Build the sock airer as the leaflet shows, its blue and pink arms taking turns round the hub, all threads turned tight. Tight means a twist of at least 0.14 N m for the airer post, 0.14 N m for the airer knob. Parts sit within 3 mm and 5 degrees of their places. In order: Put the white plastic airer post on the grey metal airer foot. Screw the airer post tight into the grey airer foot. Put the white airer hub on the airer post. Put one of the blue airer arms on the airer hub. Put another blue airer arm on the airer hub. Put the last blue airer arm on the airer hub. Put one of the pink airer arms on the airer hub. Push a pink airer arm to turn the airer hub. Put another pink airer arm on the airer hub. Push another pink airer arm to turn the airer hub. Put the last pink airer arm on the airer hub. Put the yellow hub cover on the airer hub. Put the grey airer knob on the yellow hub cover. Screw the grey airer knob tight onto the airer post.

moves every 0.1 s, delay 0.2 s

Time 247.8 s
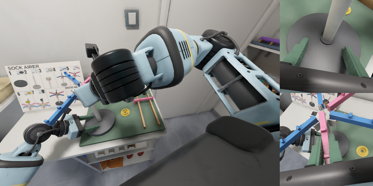C542 R453559310439563548562501578011e550528327 L436618319562556555567500425070e391608215 E474543

R501504500
R501505500
R501505500
R501505500
R501504500
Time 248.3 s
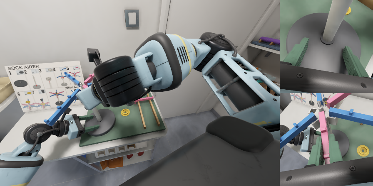C542 R453562310439563548562501578011e550530328 L436618319562556555567500425070e391608215 E474543

R501503500
R501503499
R501503499
R500499500500500500500
R501498500
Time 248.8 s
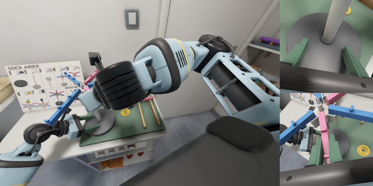C542 R453564310439563548562501578011e550531328 L436618319562556555567500425070e391608215 E474543

hold
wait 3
R501499500500500500515
hold
hold
R500500499
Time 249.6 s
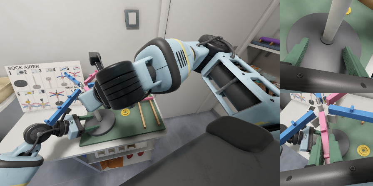C542 R453563310438563548562501579019e551531328 L436618319562556555567500425070e391608215 E474543

R500500500500500500540
R502500503500497500540
R505500506500494500532
R508500509500491500500
R509501511500489500500
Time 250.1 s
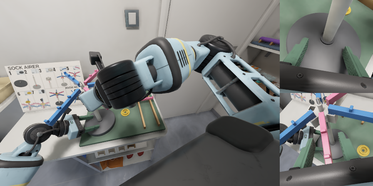C542 R454563311437563546559501580061e554532328 L436618319562556555567500425070e391608215 E474543

R509501515499487499500
R509501518500485499500
R508500521500483500500
R506501523500482500500e530505495
R503500525500482500500
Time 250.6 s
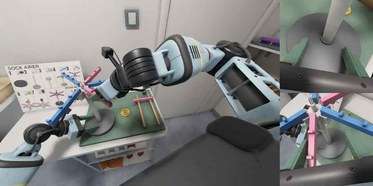C542 R459564318428563529538501592072e572537328 L435618319562556555567500425070e391608215 E474543

R500500525500482500500
R497501524500482500500
R494500524501482500500
R491500523501481500500
R488500522500481500500
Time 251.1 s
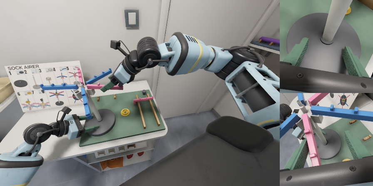C542 R459564332422563503506502600072e577540327 L435618319562556555567500425070e390608215 E474543

R485501520500482500500
R482500518500482500500
R480500516500482500500
R480500514501483500500
R480501511501485500500
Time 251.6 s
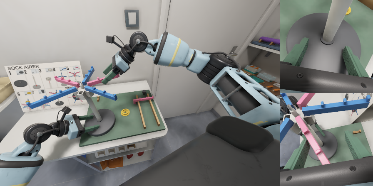C542 R451563343426563476471502596072e560546330 L435618319561556555567500425070e390608215 E474543

R482500508500487500500
R484500505500489500500
R487500504501491500500
R490501503501494500500
R493500501500496500500
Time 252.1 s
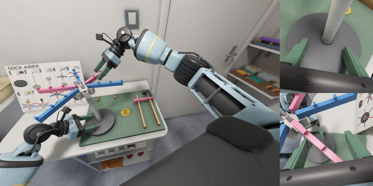C542 R441563348434563458447502585072e537545327 L436618319562556555567500425070e391608215 E474543

R496500500500497500500
hold
hold
hold
hold
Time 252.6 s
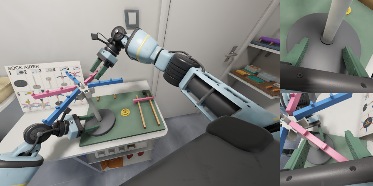C542 R439564348437563454442501581072e532544326 L436618319562556555567500425070e391608215 E474543

R502489502
R506478504500501500460
R514471507500503501460
R524473511500506501460
R536488514500508501500
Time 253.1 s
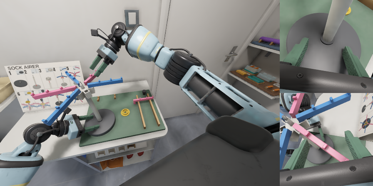C542 R440557349436563455443501582062e534540326 L436618319562556555567500425070e391608215 E474543

R544508515499510501500
R545523514499511502500e561519506
R543530510500510502500
R540536507500509501500
R538539506500508501500
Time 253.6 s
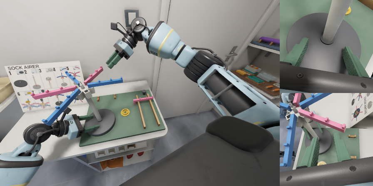C542 R461559357428561467458500591030e563547329 L435618319562556555567500425070e390608215 E474543

R535540506500508501500
R534542505499507501500
R532544503499506501500
R531544502500506500500
R529545501500505500500e528513486
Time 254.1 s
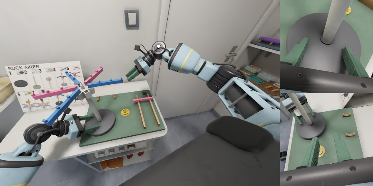C542 R481581359422559478473500596030e586559324 L435618319562556555567500425070e391608215 E474543

R527546500500504501500
R523544500500503500500
R518538500
R512530500500501500500
R506521499
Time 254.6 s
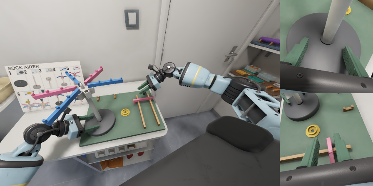C542 R496605359421559484480500598030e597566317 L435618319562556555567500425070e390608215 E474543

R502510499
R500503500
hold
hold
R499506502500499500500
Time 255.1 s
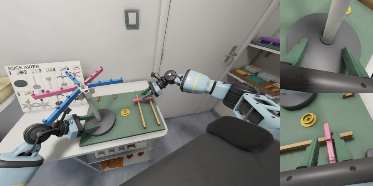C542 R498612359420558485481500598030e598569316 L435618319562556555567500425070e391608215 E474543

R499513503500498499500
R499518502
R500519500
R500517499
R500511500
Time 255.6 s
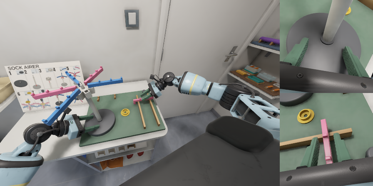C542 R498619360421559483479500598030e595572316 L436618319562556555567500425070e391608215 E474543

R500506500
hold
hold
R500500500500500500470
hold
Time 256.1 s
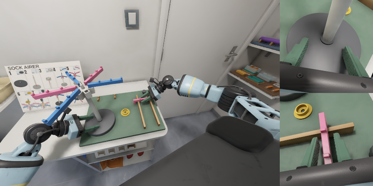C542 R498622360421559483479500598030e595573316 L435618319562556555567500425070e391608215 E474543

hold
hold
hold
hold
R500489500
R500476501500501500500
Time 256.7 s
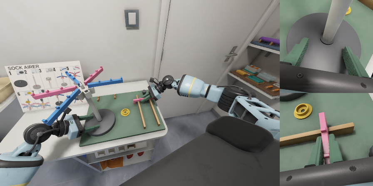C542 R498622360421559483479500598011e594573316 L435618319562556555567500425070e391608215 E474543

R497464503500505500500
R493456503500509500500e509477502
R489450502500511500500
R486448501500512501500
R484448498500512501500
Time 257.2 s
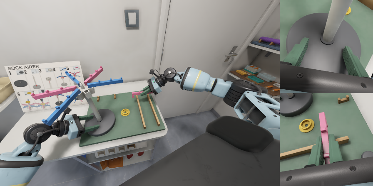C542 R495602361420559493491500600011e599564317 L435618319562556555567500425070e391608215 E474543

R483448495500512500500
R481450492499512500500
R479452488499512501500
R477455484500512501500e492474506
R476457480500512500500e488474507
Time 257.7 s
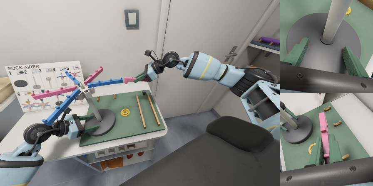C542 R485575358420559511513500599011e598552319 L435618319562556555567500425070e391608215 E474543

R475460475500512500500
R475464471499513500500
R474469467499513500500
R473473464500513501500
R473480460500512501500e464477509
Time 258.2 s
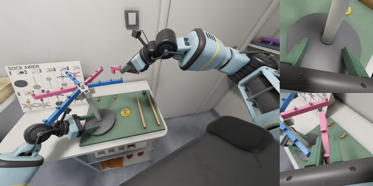C542 R471554343425559529536500593011e588539323 L435618319562556555567500425070e391608215 E474543

R474486457499512501500e458475507
R475494455499512500500
R476500455499512500500
R480507459499511500500
R484513465500510500500
